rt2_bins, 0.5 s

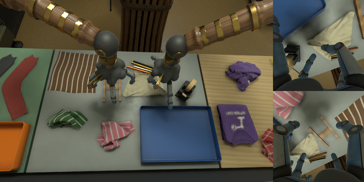R 583 -192 139, 1 1 -100, -100 -10 -1, 166, tips 0 -94 180, 90 0 180, 0 91 180, -88 0 179. L 558 50 114, 0 1 -100, 25 -97 -1, 32, tips 0 26 179, 146 0 158, 0 -26 179, -146 0 158. Base. Camera 890 -125 800, -37 7 -93, 1 100 7

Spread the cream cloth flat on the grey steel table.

0 115 112 131 129 129 77 40 128 126 127 139 128 127 128 138 127 116 128 127 104 122 122 128 127 117 213 128 128 128 128 128 128 128 128 128 128 128 128 128 128 128
